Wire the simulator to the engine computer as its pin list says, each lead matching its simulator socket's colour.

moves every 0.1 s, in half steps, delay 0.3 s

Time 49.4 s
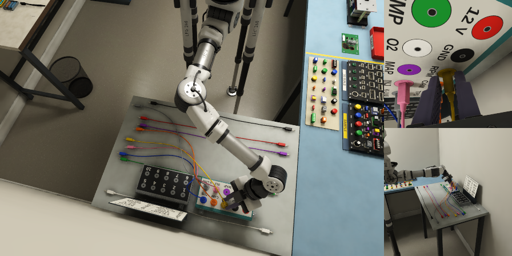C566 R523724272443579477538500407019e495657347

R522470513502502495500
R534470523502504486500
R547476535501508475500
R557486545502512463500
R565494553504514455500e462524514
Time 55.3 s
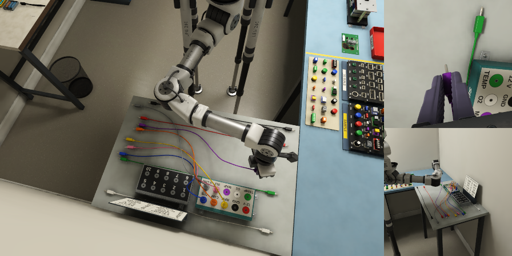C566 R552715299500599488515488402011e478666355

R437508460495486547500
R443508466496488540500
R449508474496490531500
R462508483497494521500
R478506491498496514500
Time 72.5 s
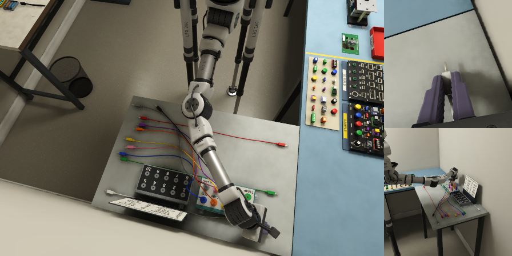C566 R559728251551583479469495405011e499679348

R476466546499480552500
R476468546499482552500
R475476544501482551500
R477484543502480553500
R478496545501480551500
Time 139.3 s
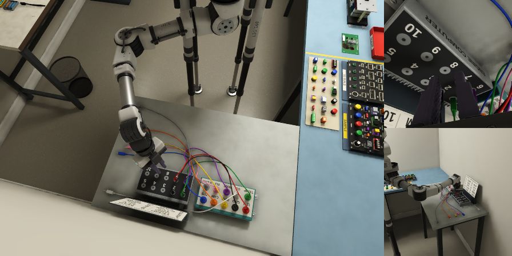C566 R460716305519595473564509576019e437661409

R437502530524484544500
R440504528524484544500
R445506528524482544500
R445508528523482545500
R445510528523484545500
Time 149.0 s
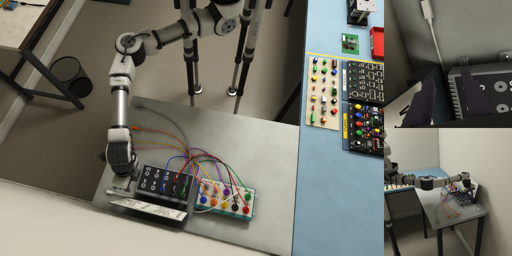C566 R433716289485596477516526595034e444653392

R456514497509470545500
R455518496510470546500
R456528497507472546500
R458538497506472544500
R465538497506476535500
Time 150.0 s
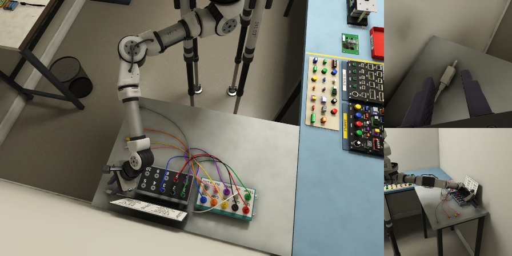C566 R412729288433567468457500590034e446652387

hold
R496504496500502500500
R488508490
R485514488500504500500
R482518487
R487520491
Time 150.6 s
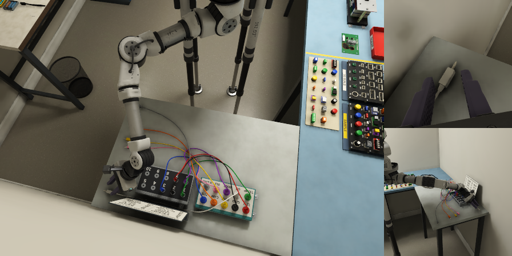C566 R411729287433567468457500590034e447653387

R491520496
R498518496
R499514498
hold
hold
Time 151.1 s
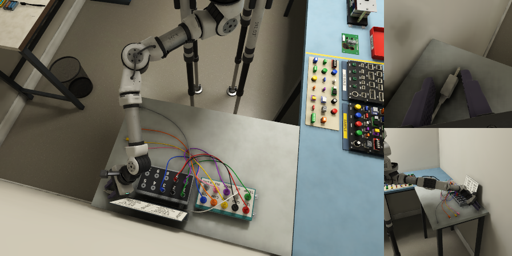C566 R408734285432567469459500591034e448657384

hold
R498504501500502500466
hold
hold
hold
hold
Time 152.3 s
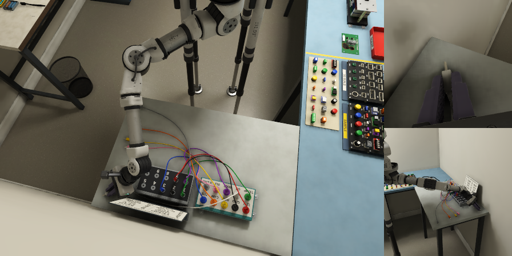C566 R408735284432567470459500591011e448658383

R523456506494516474500
R535454511492520466500
R547460517493524459500
R556462519491526455500
R560466521490528454500
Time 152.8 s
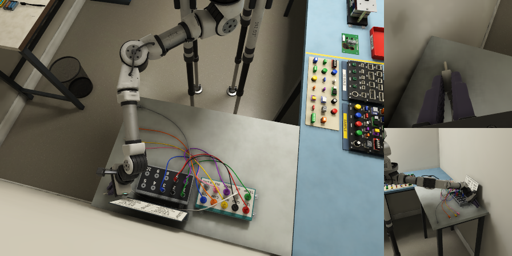C566 R413727286443578474471511595011e446653386

R562466520490528454500
R560468521492528453500
R563470522492528453500
R563476522492528453500
R560488521490528454500
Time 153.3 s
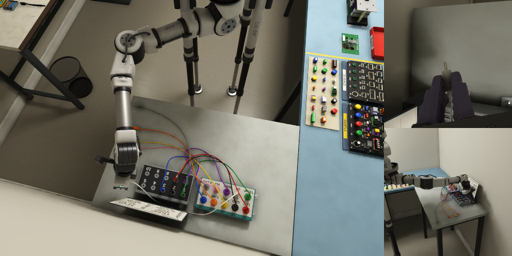C566 R429717291473593477503525597011e443651394

R560498521490528454500
R560506521490528454500
R560510521490528454500
R557510520492528453500
R557510520493526454500
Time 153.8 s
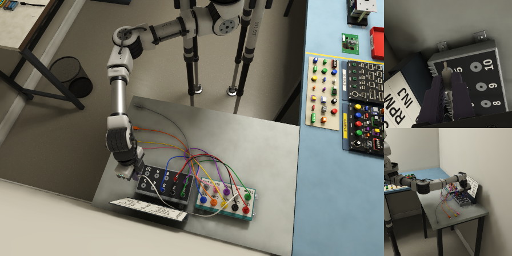C566 R443713296503596472535525590011e439655401

R556510514491526455500
R555510508490526458500
R546510494493522463500
R538510483494518470500
R526510480495512478500
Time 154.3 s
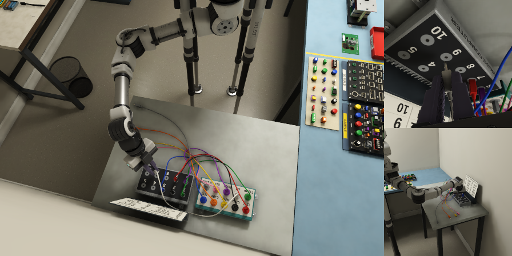C566 R459716301533585459564512576011e437668413

R517506485495508487500
R507502492
hold
hold
R502506499
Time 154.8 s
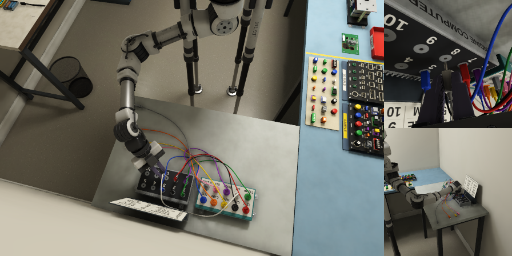C566 R466717297544574450574500567011e438679416

R502512499
R503516501
R500516500
R500526500
R502536499
R502536499
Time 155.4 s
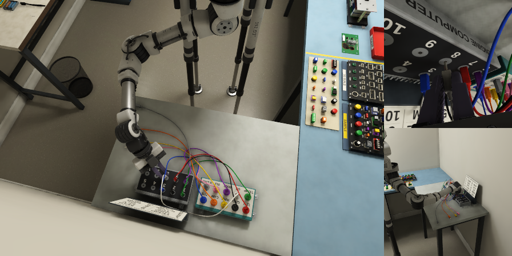C566 R467719297544575450574500567011e438680416

R502534499
R502514499
R502500499
R502498499
hold
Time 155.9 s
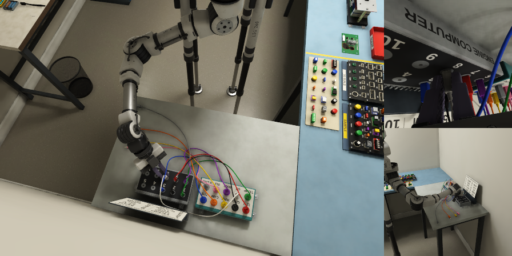C566 R466723297545573449575501567011e439682417

R502498499502500499500
hold
R500498500502500499510
R500498500500500500508
hold
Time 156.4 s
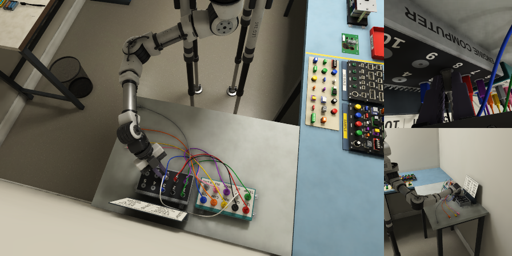C566 R467723297544575450575500567011e439681416

hold
hold
R500500500
hold
R497494504
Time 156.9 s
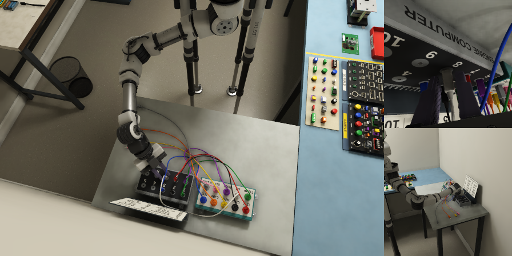C566 R467722297544575450575500567019e439681416

R492484511
R484474522502498504500
R477468534506498508500
R470472556513494518500
R463480577519492529500
R461488591525490537500e487428540
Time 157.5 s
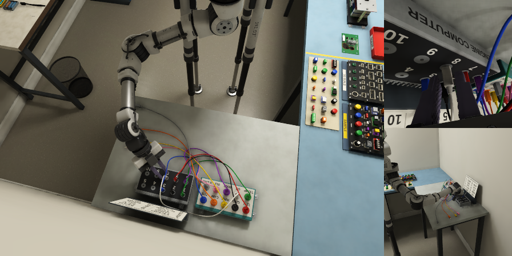C566 R464719301543576451574501567019e437677419

R458494599528488542500e490424538
R455496601530486546500e494420532
R456496603532488546500e498420532
R458496599531488545500
R459500597531488545500
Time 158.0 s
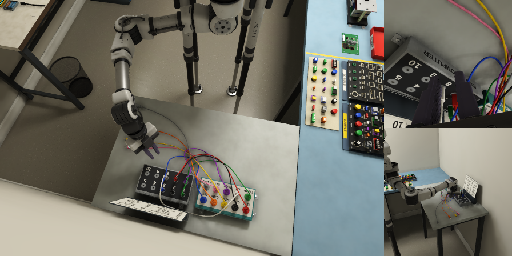C566 R456715320524592468568507573019e434662428

R462504593531486545500
R463508590531488545500
R464510588531488545500
R465510587531488545500
R466512584530488546500
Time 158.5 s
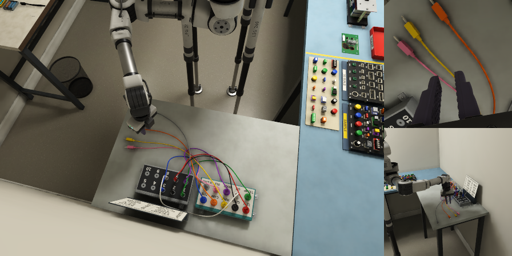C566 R445715346486599496555511583019e435643435

R469514581529488544500
R472522573526490538500
R475532566523490533500
R478540558519492529500
R482540549516494523500
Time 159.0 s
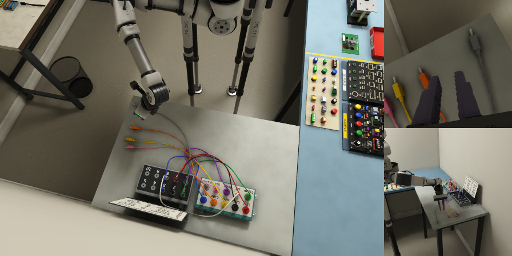C566 R436718369447583518542507591019e438631434

R489532535513496516500
R493522521508496512500
R496510511
hold
hold
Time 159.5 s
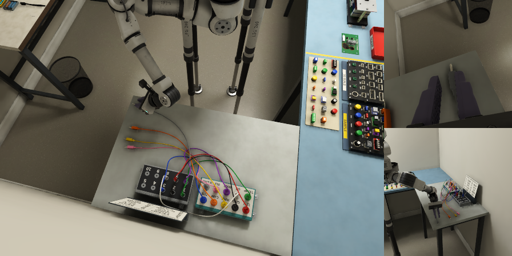C566 R431727383428564526534501594019e437634428

R493508499500504500500
R487518500
R487524500500504500500
R489526501
R494522501
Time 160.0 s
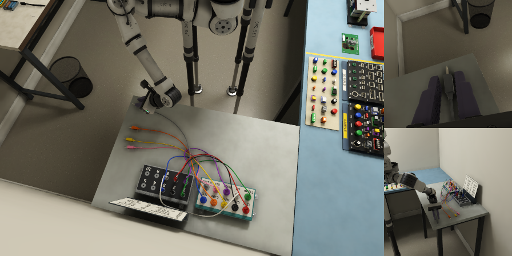C566 R430729385426562527534500594019e437636427

R496516502
R498510501
hold
R499506503501500497481
hold
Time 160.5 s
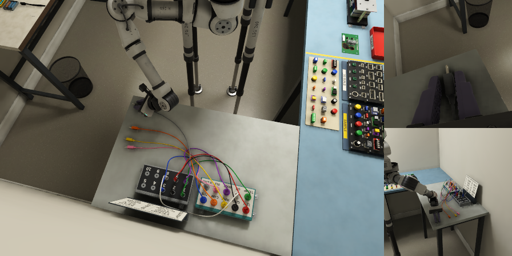C566 R427735385426561528536500593019e436640426

hold
hold
hold
hold
R499506498498500501500
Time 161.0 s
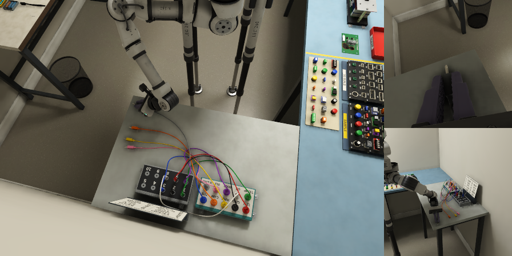C566 R427735385427561529536499593011e436640426

hold
hold
R499500494497500495500
R502490486494502492500
R505472475490504485500
R510458462485506479500
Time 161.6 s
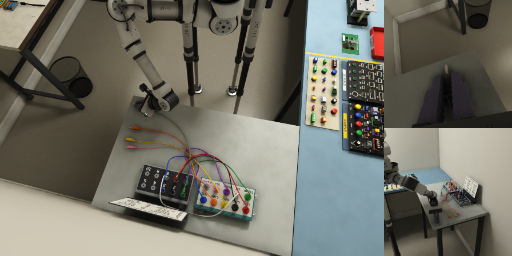C566 R427735385426561529537500593011e436640426

R513454442482508473500
R518458421479510468500
R522462402475510463500
R526464391471510461500
R527464385470510459500
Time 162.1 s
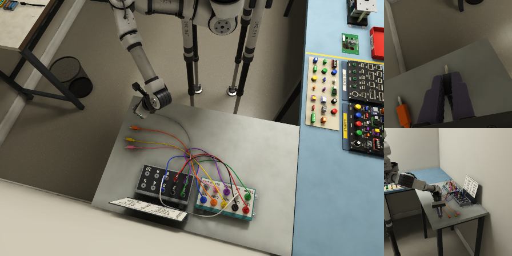C566 R430726374440577524542504591011e437635431

R528464383472512458500
R530470382472512458500
R530480382470512459500
R530494382470512459500
R530506382469512457500
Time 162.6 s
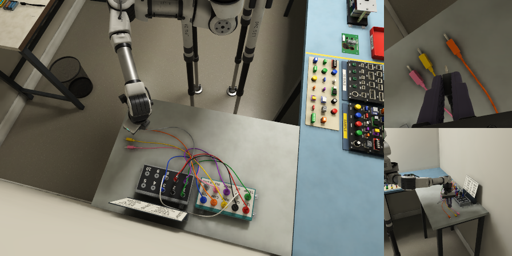C566 R437716345475597506554509584011e436638428

R529514380469512455500
R529516380469512455500
R531516384469512457500
R532516394471512461500
R533516414477512467500
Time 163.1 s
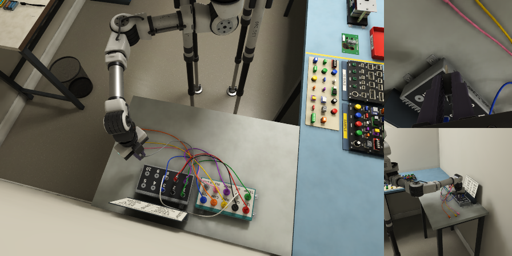C566 R444715313513597480566507575011e436654416

R533514436480508474500
R527510460487506482500
R517508480492504488500
R509504491
hold
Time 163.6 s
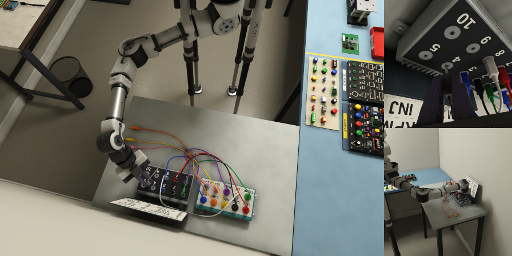C566 R453718289539581457574500568011e440672403

hold
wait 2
R499506503
R501510502
R500514500
R500516500
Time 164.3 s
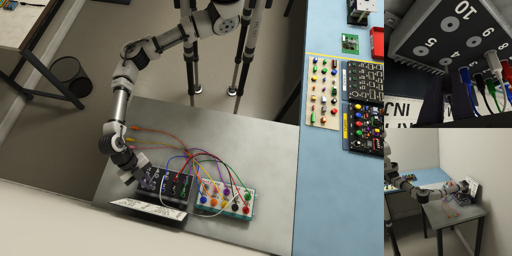C566 R454719288541579455574500567011e441674403

R500526500
R500536500
R500536500
R500532500
R500514500
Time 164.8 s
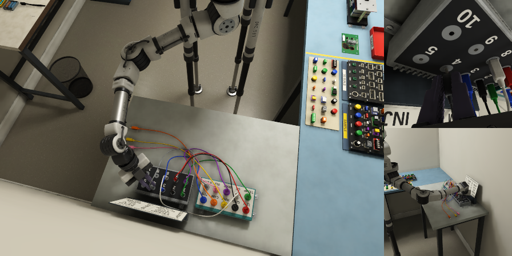C566 R454722288541579455574500567011e441676403

R500500500504500503500
R500498500e501500497
hold
hold
hold
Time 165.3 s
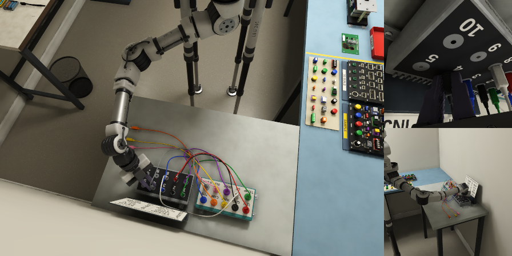C566 R454724288541579454574500567011e441677404

hold
hold
R500498500500500500510
R500498500500500500508
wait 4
R499496503
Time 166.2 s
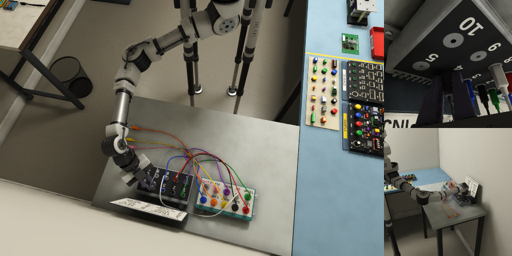C566 R454723288541579455574500567021e441677403

R496490504
R489480510501500502500
R485470519502498504500
R480468530507496510500
R473476540513492521500
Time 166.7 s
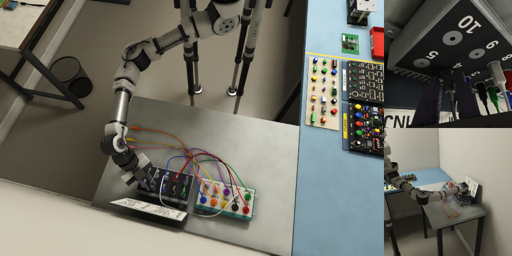C566 R453722289541579455574500567019e441676404

R471484548517490529500
R470490556522486538500
R467494559523484542500
R467494559524484544500
R467496559526484543500
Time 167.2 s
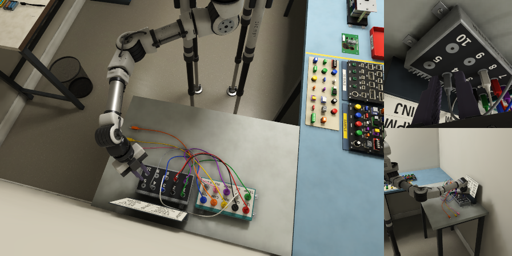C566 R447716299528590466569506572019e438667408

R469496558526484543500
R470500556524484544500
R471506553524484544500
R472508552526484543500
R474510551526486543500
